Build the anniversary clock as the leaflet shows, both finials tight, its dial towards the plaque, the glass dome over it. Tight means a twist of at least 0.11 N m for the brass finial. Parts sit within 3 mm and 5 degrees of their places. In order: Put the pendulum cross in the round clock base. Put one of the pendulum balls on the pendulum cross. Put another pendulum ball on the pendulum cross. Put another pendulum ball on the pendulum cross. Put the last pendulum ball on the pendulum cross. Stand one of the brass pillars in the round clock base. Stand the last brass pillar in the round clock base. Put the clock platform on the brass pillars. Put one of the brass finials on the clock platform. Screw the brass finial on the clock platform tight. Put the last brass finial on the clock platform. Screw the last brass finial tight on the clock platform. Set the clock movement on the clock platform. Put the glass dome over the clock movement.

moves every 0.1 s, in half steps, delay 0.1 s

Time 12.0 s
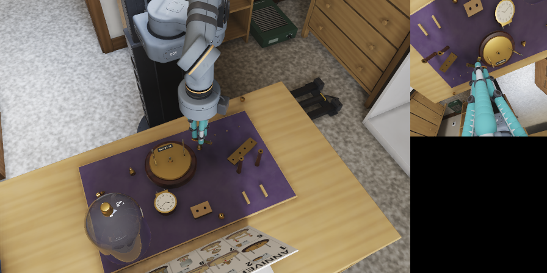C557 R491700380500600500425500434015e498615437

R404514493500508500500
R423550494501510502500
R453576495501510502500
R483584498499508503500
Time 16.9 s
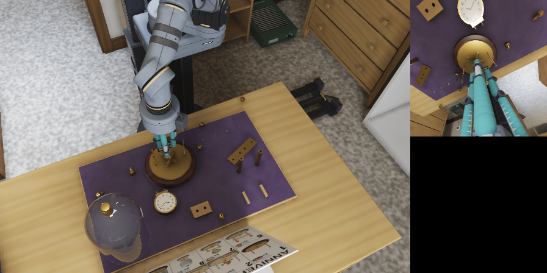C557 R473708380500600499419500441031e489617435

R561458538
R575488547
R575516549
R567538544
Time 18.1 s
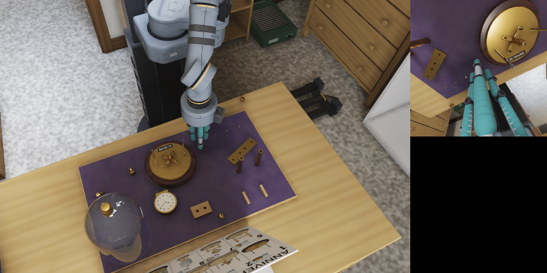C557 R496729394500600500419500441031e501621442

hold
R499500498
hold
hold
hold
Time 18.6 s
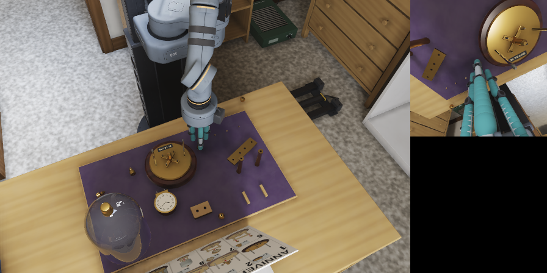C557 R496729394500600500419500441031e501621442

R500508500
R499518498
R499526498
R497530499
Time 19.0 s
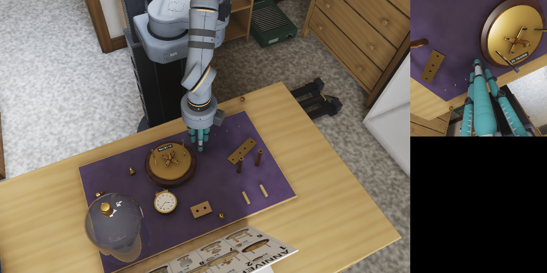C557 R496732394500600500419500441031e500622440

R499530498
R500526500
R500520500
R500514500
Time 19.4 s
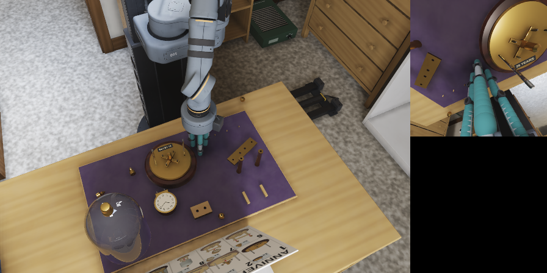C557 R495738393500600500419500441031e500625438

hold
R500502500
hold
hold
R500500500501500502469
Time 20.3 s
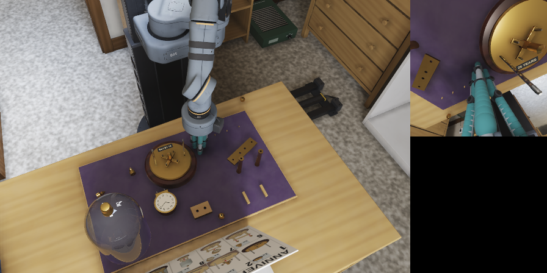C557 R495739393500600500419500441017e500626437

hold
hold
hold
R500490500
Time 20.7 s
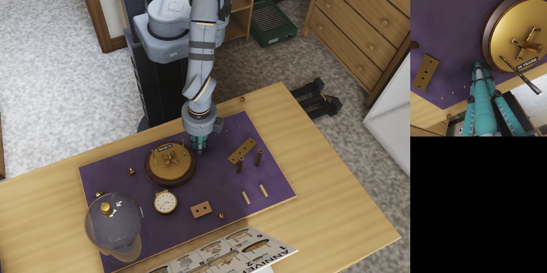C557 R495739393500600500419500441016e500626437

R500470500
R500442500
R500416500
R497404499500500500500
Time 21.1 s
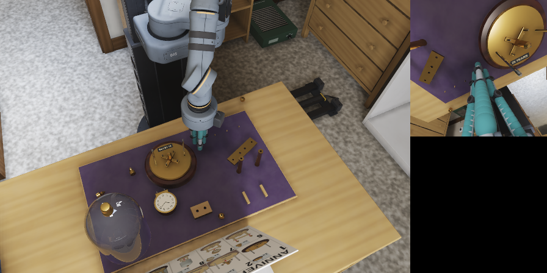C557 R495727393500600499419499441016e501619442

R496400498500498500500
R482406492502498499500
R457420481
R434452469502498499500
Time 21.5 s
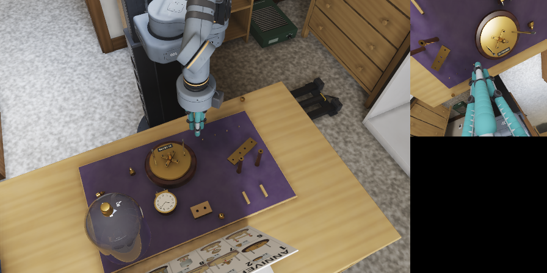C557 R489705391500600499420499440016e499612447

R419488459e461514460
R410520457502498499500e453528446
R412542461500498500500
R434556469
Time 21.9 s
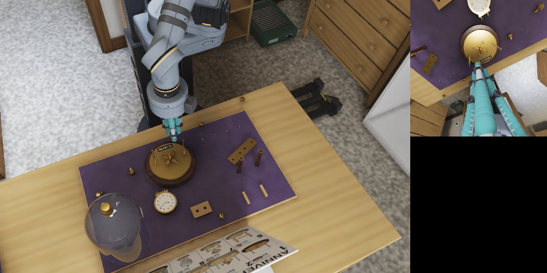C557 R472709383501600501421501439016e489617436

R462568483
R484564493497498502500
R497548499
R500528500
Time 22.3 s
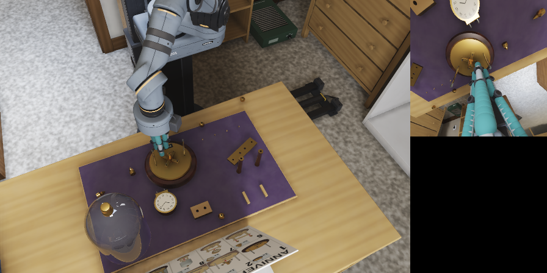C557 R467723381500600500422500438016e485622431

hold
hold
hold
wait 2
R500504500503500501500
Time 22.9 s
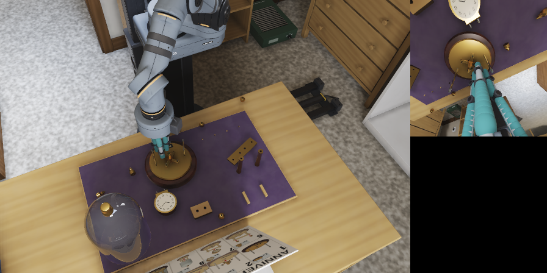C557 R467723381500600499422500438016e485623431

R498508501
R500510500
R500510500
R500510500
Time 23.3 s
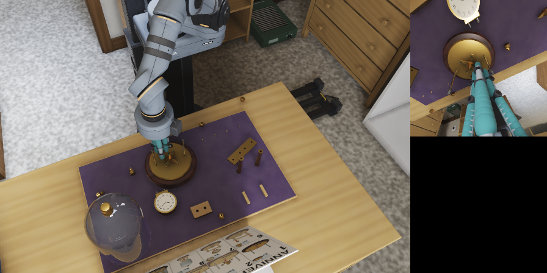C557 R467725381500600500422500438016e485624430

R500510500
R500512500
R501512502
R500510500
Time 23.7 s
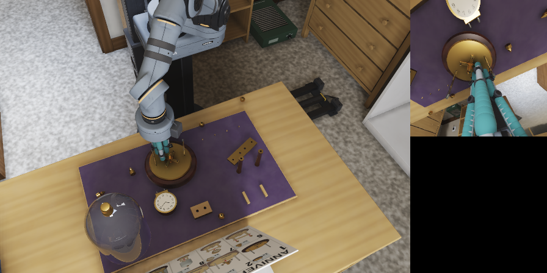C557 R467728381500600500422500438016e484625429

R500508500
R500506500
hold
hold
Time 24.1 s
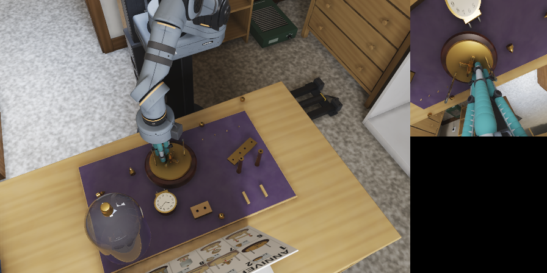C557 R467729381500600500422500438016e484626429

hold
R500500500500500500515
hold
hold
hold
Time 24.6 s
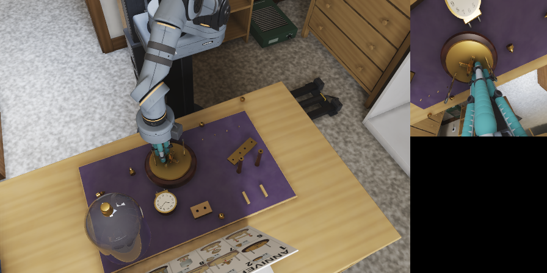C557 R467729381500600500422500438028e484626429

hold
hold
R500488500500502500500
R500468500500504500500
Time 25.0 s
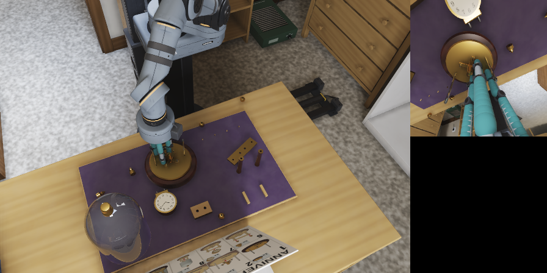C557 R467729381500600500421500438031e484625429

R504444507500510500500
R514426517500520500500
R534438538500524500500
R553476564500526500500
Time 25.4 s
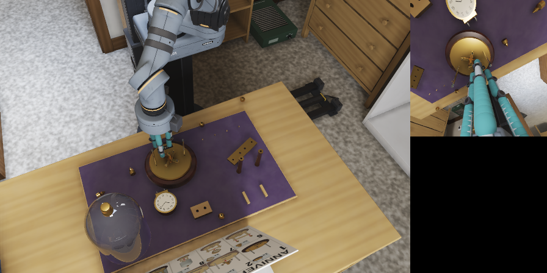C557 R469716383500600500415500447031e488617437

R564508579501526502500
R568522581503524501500e538488566
R567526579502524499500e533494564
R565528580502524499500e530490559
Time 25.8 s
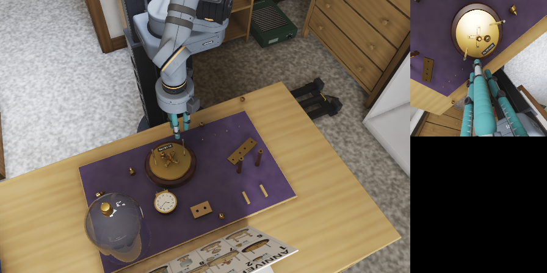C557 R483718400500600500406500465031e497614452

R559532574501522502500
R553538564501522502500
R537536543502518499500
R516534521502512499500
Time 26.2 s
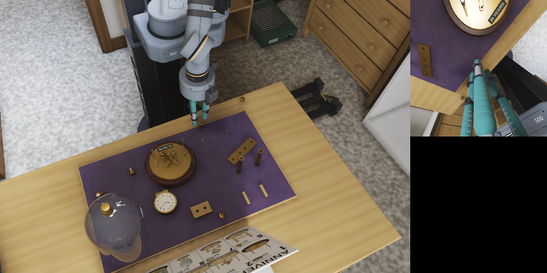C557 R496725415499600500402499481031e501613460

R502526503
R500512500502502499500
hold
hold
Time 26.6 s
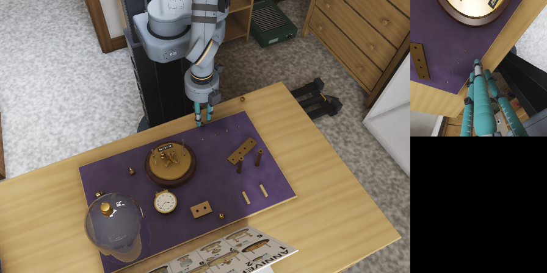C557 R497729417500600501401500485031e501614458

hold
hold
hold
R499508498498500501500
R499516498
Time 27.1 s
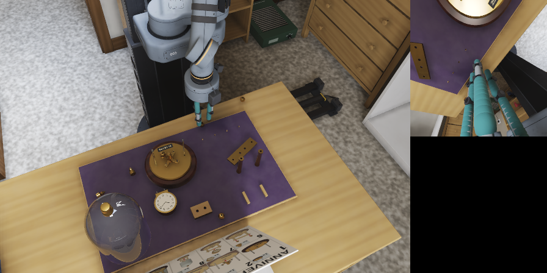C557 R497730416499600500401499485031e501615458

R500524500
R500528500497500499500
R500528500
R501526502
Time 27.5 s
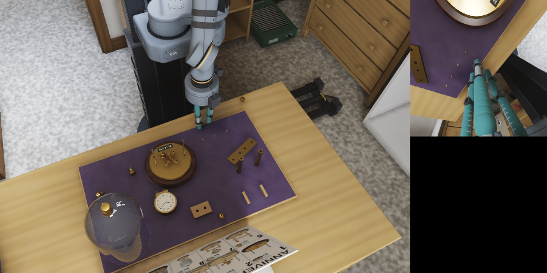C557 R497735416500600499401499485031e501617455

R500520500
R500512500
R500506500
hold
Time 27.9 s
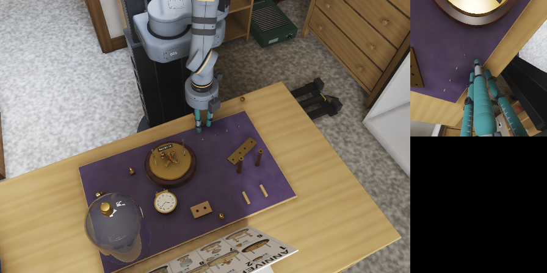C557 R497739416500600499401499485031e501619454

R500500500
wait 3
R500500500500500500469
hold
hold
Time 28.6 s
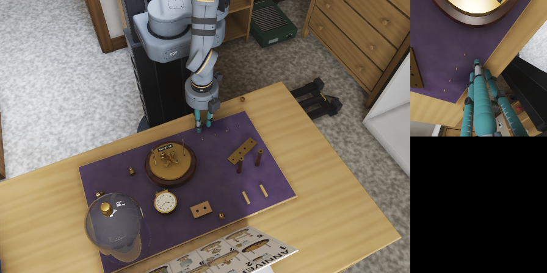C557 R497739416500600499401499485030e501619454

hold
hold
hold
hold
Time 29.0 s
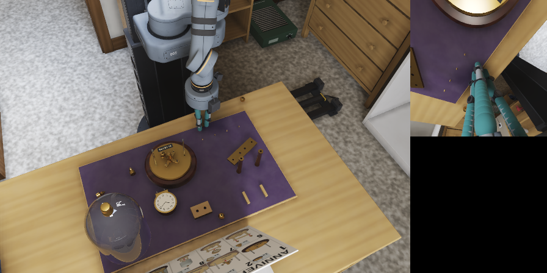C557 R497739416500600499401499485016e501619454

hold
R500488500500502500500
R500470500500504500500
R499446498500508500500
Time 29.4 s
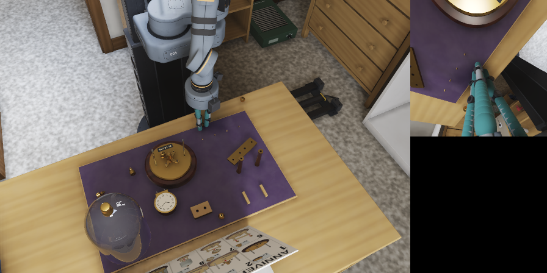C557 R497737416500600499401500486016e501617456

R498420497502512499500
R493410483502514499500
R482418462503516501500
R474428439501518502500
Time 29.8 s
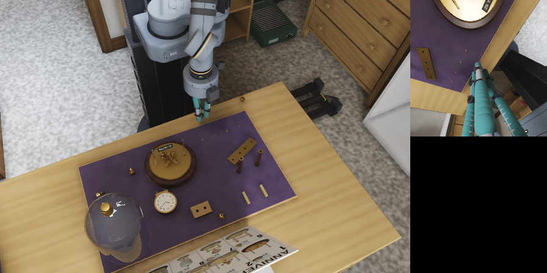C557 R495718412500600499400500497016e501610461

R468444424500518500500
R464454417499516498500
R462460414499516498500
R461466412500518500500e478524430
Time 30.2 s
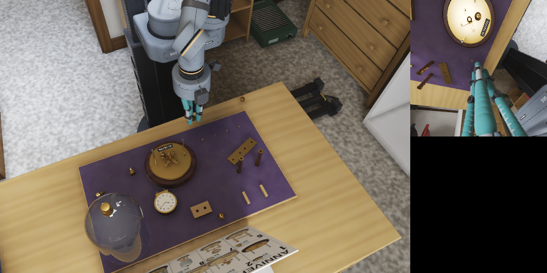C557 R487706395500600499401500510016e498611450

R460474410500518500500e475530429
R465502419497520499500
R471542434497522499500
R482570457497522499500
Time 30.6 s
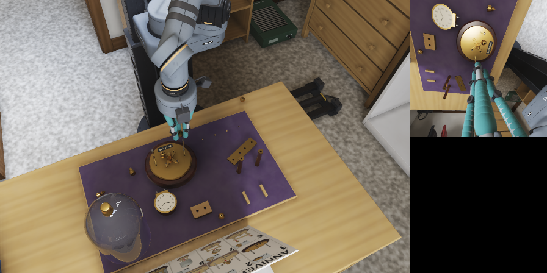C557 R480705380500600500403500524016e492619434

R492580482498516501500
R499570498497512502500
R501548502
R501526502497504499500
